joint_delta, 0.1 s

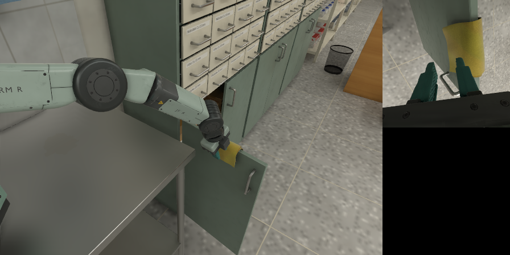R joints 61 97 -19 34 43 31 51, 311 -679 782, 26 -30 -92, 59 -70 40, 33. Camera -292 -459 1407, 76 -14 -63, -17 -99 2

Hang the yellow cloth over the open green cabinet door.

R495488494517496512506522
